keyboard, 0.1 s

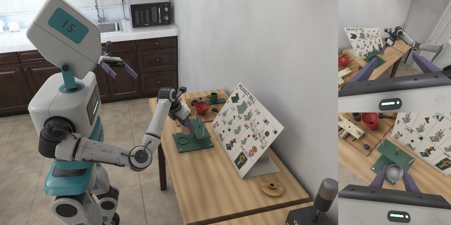R 67 789 1049, 36 88 30, 64 0 -77, 54. L -245 594 1238, 63 25 -74, -64 -37 -67, 128. Base. Camera 924, -2 56 83, 100 3 0

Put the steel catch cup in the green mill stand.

R> a4 f16 w10 x5
